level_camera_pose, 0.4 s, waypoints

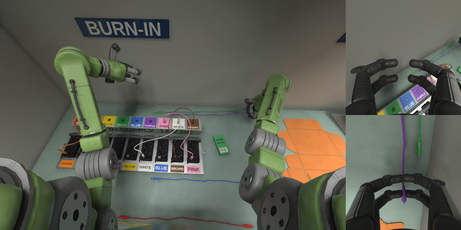R 462 674 472, 0 100 8, 4 -8 100, 0, tips 18 -7 130, 18 5 131, -18 10 129, -18 -9 129. L -171 401 501, 43 64 63, 83 0 -56, 21, tips 18 18 131, 18 -18 130, -18 -18 130, -18 18 130. Base. Camera 712, 0 82 57, 100 0 0
R616668368500600508504492600000t500500500i500500500m500500500r500500500 L457600375543564563583500444021t500500500i500500500m500500500r500500500 B500500500

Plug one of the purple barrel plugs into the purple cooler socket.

R608633364475595521526486595000t500518486i500472475m500475480r500526480
